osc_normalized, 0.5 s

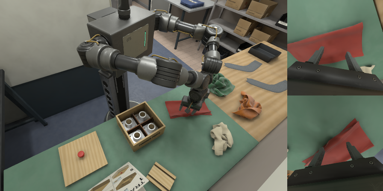R 542 13 894, -6 8 -99, -95 -31 4, 70. L 553 116 896, 6 -8 -100, 95 30 3, 70. Base. Camera 613 -567 1639, -37 52 -77, 78 62 4

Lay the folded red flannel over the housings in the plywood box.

[0.142, 0.168, -0.070, 0.072, -0.004, 0.687, -0.28, -0.272, -0.033, -0.069, -0.071, -0.002, 0.687, -0.26, 0.000, 0.000, 0.000]
